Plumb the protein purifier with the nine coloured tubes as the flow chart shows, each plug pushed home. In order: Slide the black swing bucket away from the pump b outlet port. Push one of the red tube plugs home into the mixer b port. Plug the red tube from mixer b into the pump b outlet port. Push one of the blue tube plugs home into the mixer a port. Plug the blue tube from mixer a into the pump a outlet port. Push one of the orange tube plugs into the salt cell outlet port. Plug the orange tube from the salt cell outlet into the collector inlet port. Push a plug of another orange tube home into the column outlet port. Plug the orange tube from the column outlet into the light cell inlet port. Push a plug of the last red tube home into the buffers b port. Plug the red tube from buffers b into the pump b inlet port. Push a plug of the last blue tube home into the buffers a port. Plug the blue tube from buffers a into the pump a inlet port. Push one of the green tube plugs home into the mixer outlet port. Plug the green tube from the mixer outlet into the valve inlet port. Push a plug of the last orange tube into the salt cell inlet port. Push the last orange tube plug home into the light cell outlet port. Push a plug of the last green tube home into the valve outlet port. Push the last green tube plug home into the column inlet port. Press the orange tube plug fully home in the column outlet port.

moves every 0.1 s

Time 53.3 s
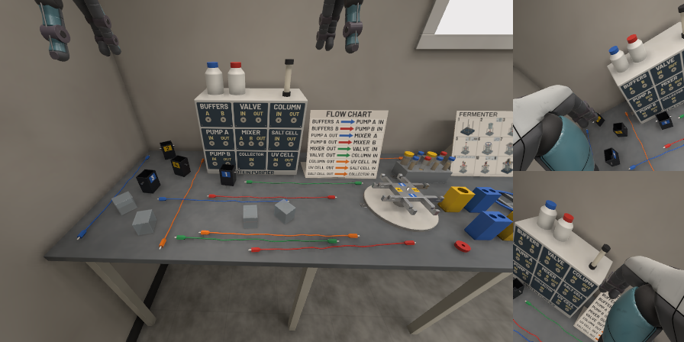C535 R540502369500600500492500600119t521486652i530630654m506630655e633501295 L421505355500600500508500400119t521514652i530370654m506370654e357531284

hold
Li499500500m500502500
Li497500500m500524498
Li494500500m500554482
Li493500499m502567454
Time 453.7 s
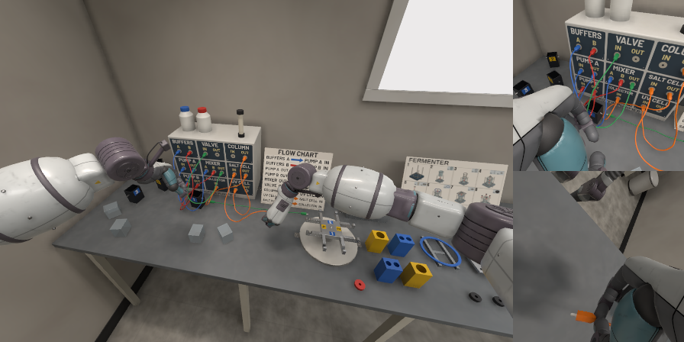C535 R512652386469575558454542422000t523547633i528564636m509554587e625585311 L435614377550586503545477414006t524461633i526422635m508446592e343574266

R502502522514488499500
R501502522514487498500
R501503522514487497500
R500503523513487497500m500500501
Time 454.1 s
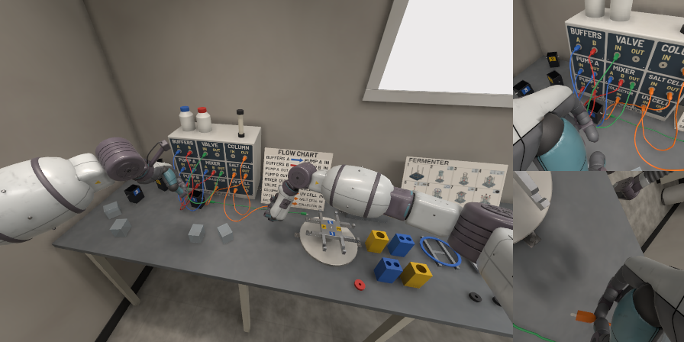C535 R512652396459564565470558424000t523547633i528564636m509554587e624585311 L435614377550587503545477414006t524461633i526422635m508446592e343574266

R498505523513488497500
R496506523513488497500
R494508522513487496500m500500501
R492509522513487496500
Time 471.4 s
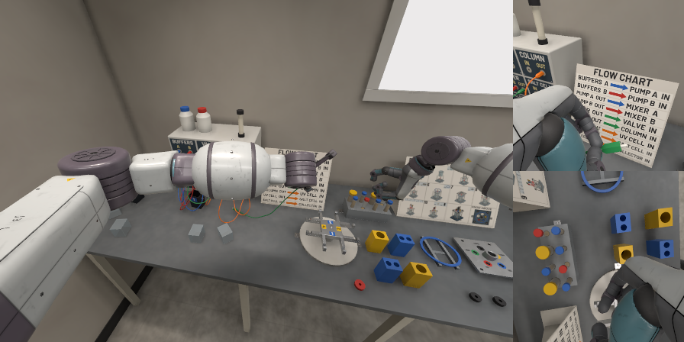C535 R610616393443549566527587459007t524539634i526578635m509554593e666555261 L544612385548585521546496411000t522452633i528437636m509445581e417561330

L506456468497496499500t505479488
L509457468498496498500i505522483m500500499
L511459467498496498500t505478487
L512459467497496499500
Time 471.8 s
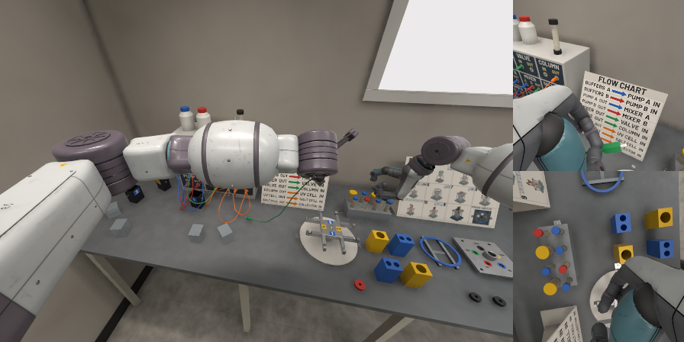C535 R610616393443549566527587459007t524539634i526578635m509554593e666555261 L547594372549584522551493414000t522452633i528437636m509445580e420552332

L509459469497496499500t506477486i506523482
L504459472497496499500m500500499
L491463481497495499500e497464499
L478467492497495499500i506523481e483461495
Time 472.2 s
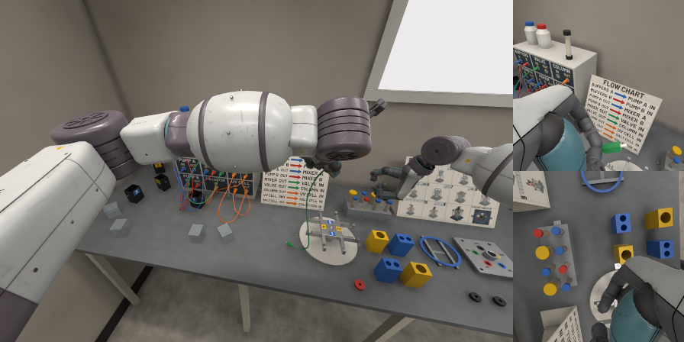C535 R610617393443549566527587459007t524539634i526578635m509554593e666555261 L548577361549584523557489418000t522452633i528437636m509445579e423541333

L467476504497495499500e472476492
L462488513497495499500
L461496520497495499500t505478487i505522483
L463500523498495499500t505482490i505519486m500499498
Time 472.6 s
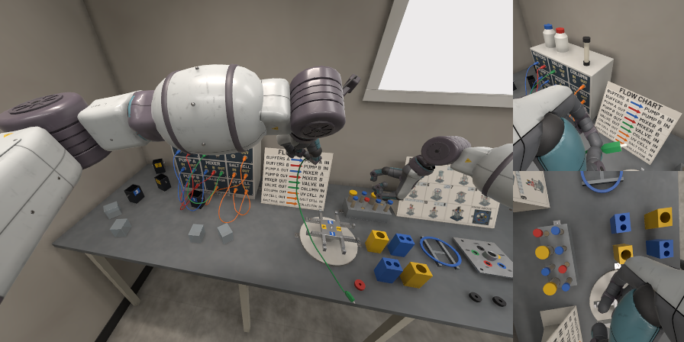C535 R610616393443549566527587459007t524539634i526578635m509554593e667555261 L533571365549584523562485423000t522452633i528437636m509445579e411536329

L464503524498495499500t504485492i503516489m500499497
L464505524498495500500t504489495i503512492m500499498
L464507524498494500500
L464509524498494500500m500500501
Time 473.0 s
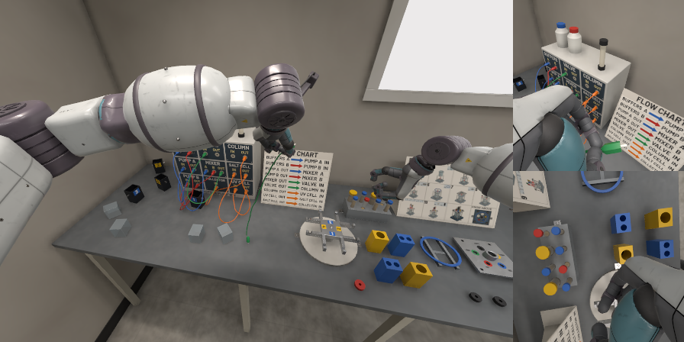C535 R610616393443549566527587459007t524539634i526578635m509554593e666555261 L520572374548584524567482428000t522452633i528437636m509443576e399538324

L464510524498493500500
L464511525498493501500m500501502
L464513525498493501500
L464514524499492501500
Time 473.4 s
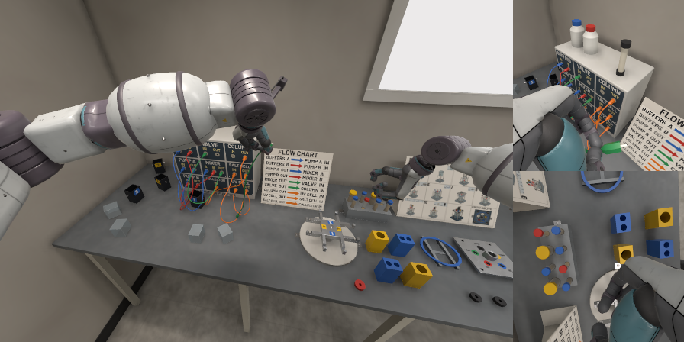C535 R610616393443549566527587459007t524539634i526578635m509554593e666555261 L502578386545585526575480437000t522452633i528437636m509444578e390541320

L464516524499492502500
L464519525498491502500t504488494i503514491
L463522526498491502500t504489494i503513491
L463524526499490503500
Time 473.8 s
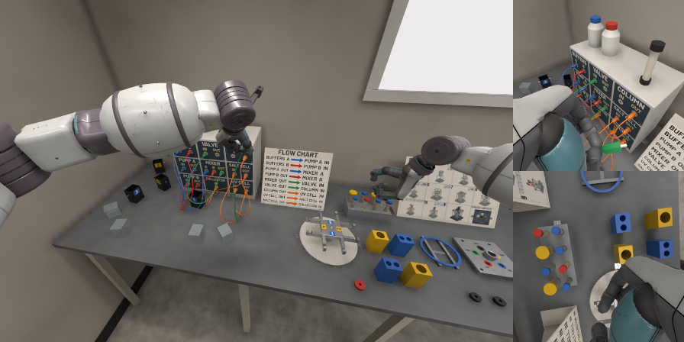C535 R610616393443549566527587459007t524539634i526578635m509554593e666555261 L486586396540587529582480447000t522452633i528437636m509444578e384545317

L463526525499489504500t504487494
L465528524499489504500
L466530524500489504500t504485492i503516489
L466532524500488505500t505483491i504518487
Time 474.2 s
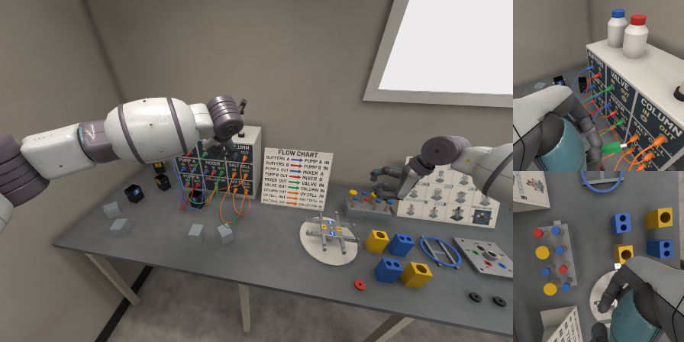C535 R610616393443549566527587459007t524539634i526578635m509554593e666555261 L472596406531589532590483459000t522452633i528437636m509444578e383549316

L467534523500488505500t505481489i504520485
L468534523500487506500t505478487i504522483
L468534523501487506500t506476485i506524481
L470534524501487506500i505524481
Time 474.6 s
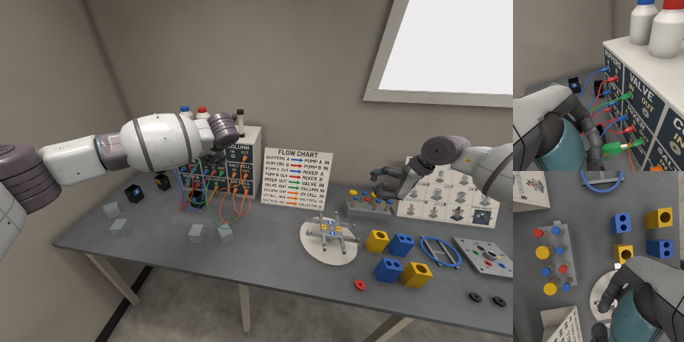C535 R610616393443549566527587459007t524539634i526578635m509554593e666555261 L455612417517591537597491478000t522452633i528437636m509444578e386554317

L473531526502487506500
L479525529502488506500
L488517528501491504500
L498507526501495503500
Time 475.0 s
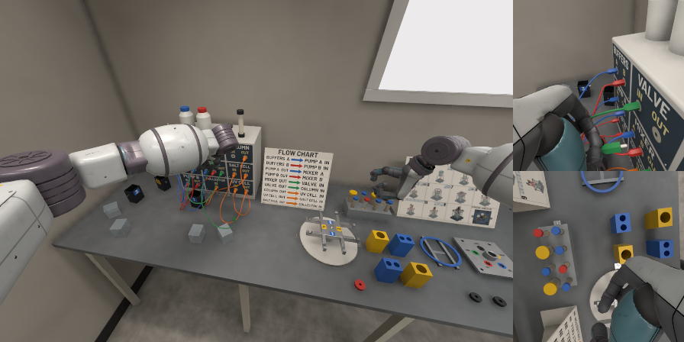C535 R610616393443549566527587459007t524539634i526578635m509554593e666555261 L445623428504592539600498494000t522452633i528437636m509444578e395559322

L503501521
L504499515
L502499508
Lt505479488i505521484m500499499
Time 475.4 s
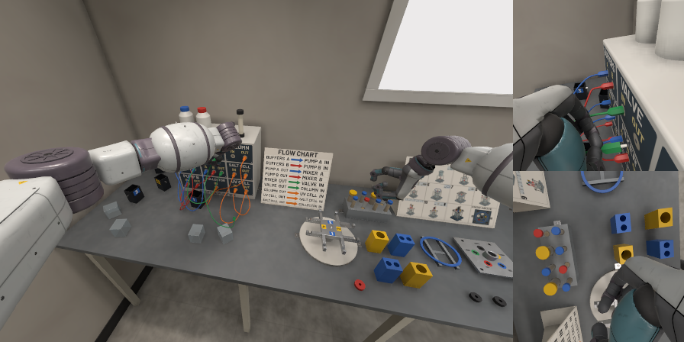C535 R610616393443549566527587459007t524539634i526578635m509554593e666555261 L445624435502592540600500496000t522452633i528437636m509444578e401559325

Lt505483491i504518487m500499498
Lt504487493i503514490
Lt504489494i503512491
Lm500500501
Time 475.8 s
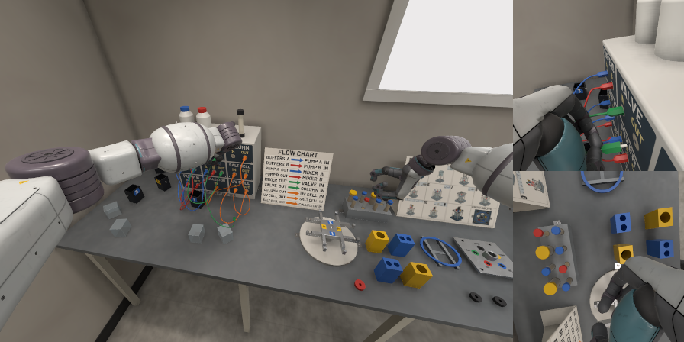C535 R610616393443549566527587459007t524539634i526578635m509554593e666555261 L446624436502592540600500496000t522452633i528437636m509443577e401559325

hold
hold
hold
Lm500501501
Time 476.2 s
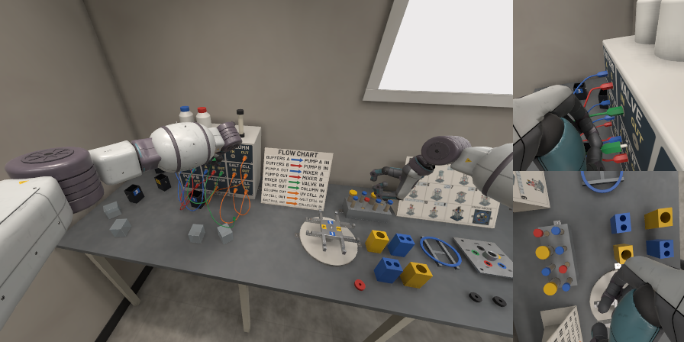C535 R610616393443549566527587459007t524539634i526578635m509554593e666555261 L446624436502592540600500496000t522453633i528437636m509443578e401559325

hold
R489504501499497499500e498498506
R474510502497493497500
R460514503496489496500
